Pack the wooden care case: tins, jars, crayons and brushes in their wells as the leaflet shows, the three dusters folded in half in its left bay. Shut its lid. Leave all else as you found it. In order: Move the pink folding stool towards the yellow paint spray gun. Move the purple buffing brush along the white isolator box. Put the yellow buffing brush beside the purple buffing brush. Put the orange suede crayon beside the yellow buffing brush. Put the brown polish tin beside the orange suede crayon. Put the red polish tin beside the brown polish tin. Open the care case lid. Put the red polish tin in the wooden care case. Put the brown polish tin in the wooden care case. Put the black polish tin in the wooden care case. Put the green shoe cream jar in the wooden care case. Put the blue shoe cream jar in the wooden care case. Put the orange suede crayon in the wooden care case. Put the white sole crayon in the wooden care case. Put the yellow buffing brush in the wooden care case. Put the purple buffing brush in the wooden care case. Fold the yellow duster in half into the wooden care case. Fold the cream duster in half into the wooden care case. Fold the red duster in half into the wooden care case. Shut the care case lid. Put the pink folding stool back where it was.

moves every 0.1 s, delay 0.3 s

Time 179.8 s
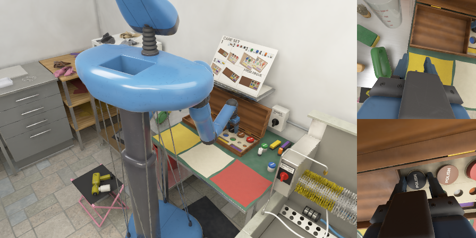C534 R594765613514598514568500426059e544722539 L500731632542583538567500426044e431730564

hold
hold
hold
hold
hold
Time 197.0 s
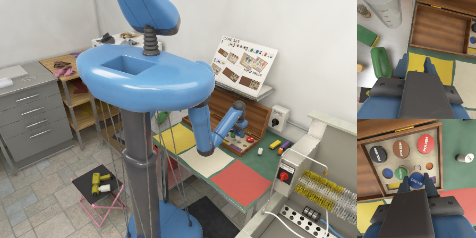C534 R596749582515598513568499426039e538728523 L500731632542583538567500426044e431730563

R482510528
R487518520
R494521511
R499519504
R500511501
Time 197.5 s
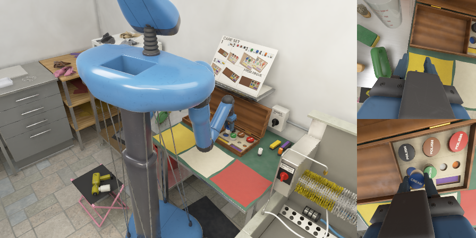C534 R582752600515598513568499426039e537727530 L500731632542583538567500426044e431730563

R501504500
hold
hold
hold
hold
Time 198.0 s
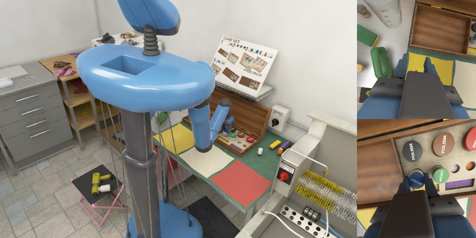C534 R581758602515598513568500426039e536727529 L500731632542583538567500426044e431730563

hold
R501502500
R501503500
R501503500
R501503500
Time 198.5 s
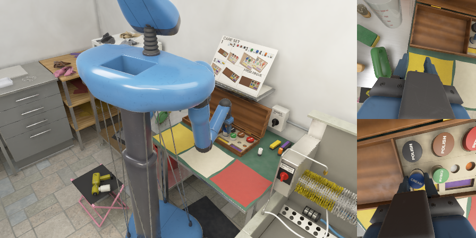C534 R581758602515598513568500426039e536727529 L500731632542583538567500426044e431730563

R501503500
R501503500
R501503500
hold
R501502500
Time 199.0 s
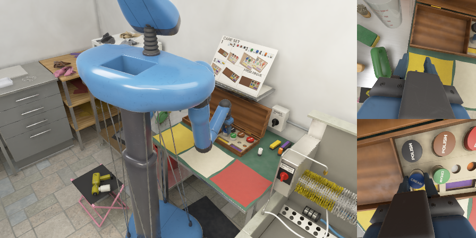C534 R581760602515598513568500426039e535727528 L500731632542583538567500426044e431730563

R501503500
R501503500
R502503500
hold
R501502501
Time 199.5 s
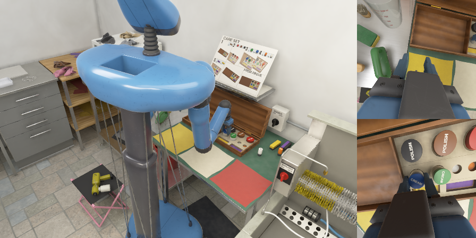C534 R581761602515598513568500426039e535727528 L500731632542583538567500426044e431730563

R501503501
R501504501
R501501501
hold
hold
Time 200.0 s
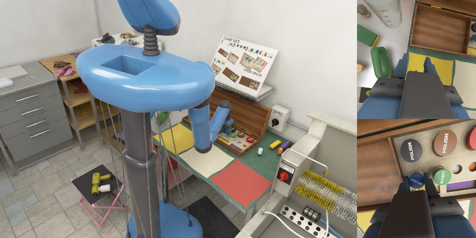C534 R581761602515598513568500426039e535727528 L500731631542583538567500426044e431730563

hold
hold
hold
R502501500500500500510
R501501500500500500507
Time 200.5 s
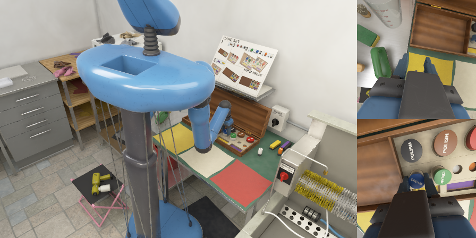C534 R581761602515598513568500426039e535727528 L500731632542583538567500426044e431730563

hold
hold
hold
hold
hold
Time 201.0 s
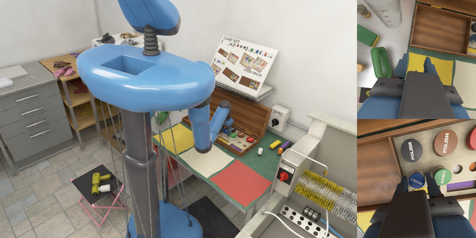C534 R581761602515598513568500426049e535727528 L500731632542583538567500426044e431730563

hold
hold
R502489501
R503478499
R513477493
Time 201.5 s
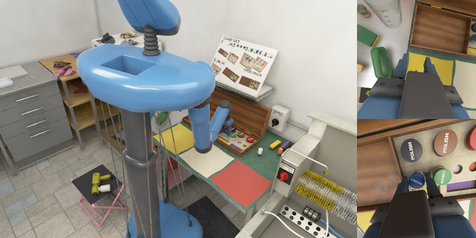C534 R581761602515598513568500426046e535727528 L500731632542583538567500426044e431730563

R524482486
R533490481
R538498479
R540501477
R540501477
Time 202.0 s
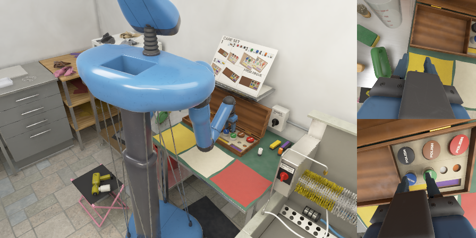C534 R590751597515598514568500426046e539726529 L500731632542583538567500426044e431730563

R539501478
R539501477
R539500477
R540500477
R540501477
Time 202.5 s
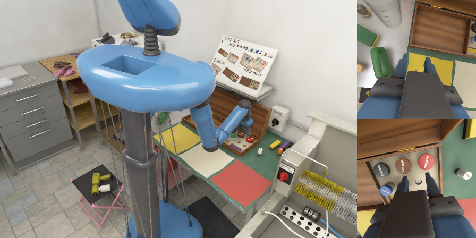C534 R609751586514598513568500426046e546725528 L500731632542583538567500426044e431730563

R539501478
R539500478
R539500477
R540500477
R540501477
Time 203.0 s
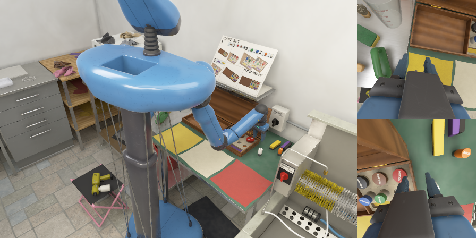C534 R631751573514598513568500427046e556722528 L500731632542583538567500426044e431730563

R539501477
R537502478
R529512483
R520522489
R510524494
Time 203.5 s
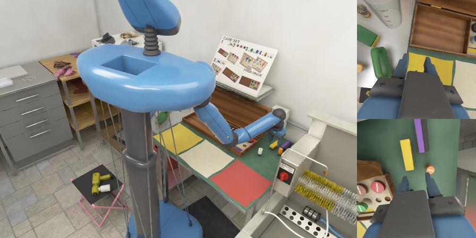C534 R652751561514598513568500427046e570715526 L500731632542583538567500426044e431730563

R503520498
R500512500
hold
hold
hold
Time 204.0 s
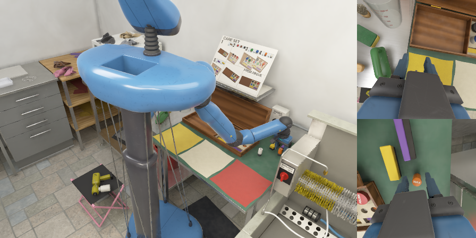C534 R659762556515598513568500426046e575713524 L500731632542583538567500426044e431730563

hold
hold
hold
R500500499
hold
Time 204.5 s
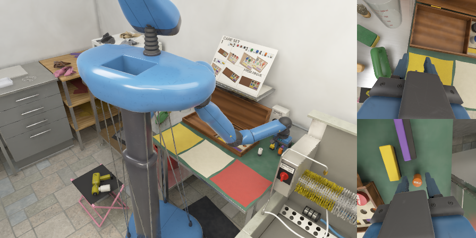C534 R659762557515598513568500426046e575713525 L500731632542583538567500426044e431730563

hold
hold
R501500500500500500495
hold
hold
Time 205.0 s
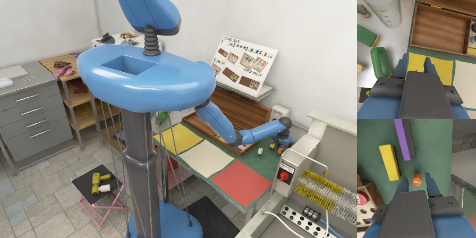C534 R659762556515598513568500426046e575713524 L500731632542583538567500426044e431730563

hold
R500501500500500500495
hold
R501500500500500501495
R501500500
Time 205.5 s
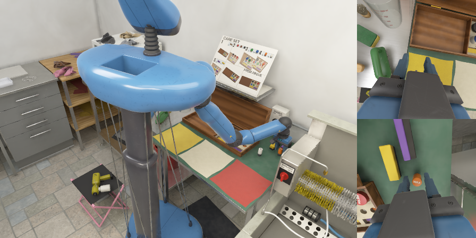C534 R659762556515598513568500426036e575713524 L500731632542583538567500426044e431730563

R501500500500500500495
hold
R500500500500500500495
hold
R500501500500500500495
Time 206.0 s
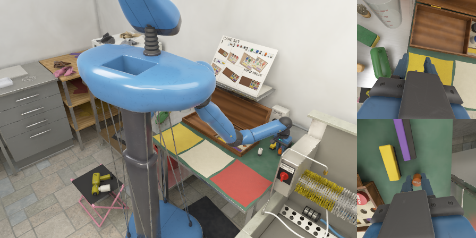C534 R659762556515598513568500426026e575713524 L500731632542583538567500426044e431730563

hold
hold
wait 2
R501490500
R500479500
R497470501
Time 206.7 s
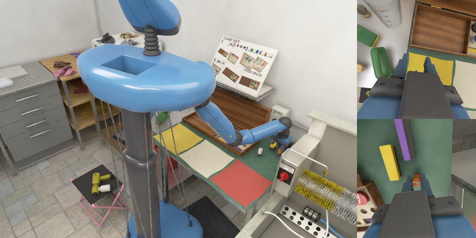C534 R659762556515598513568500426023e575713524 L500731632542583538567500426044e431730563

R490468504
R478479508
R467493511
R462500513
R461501514
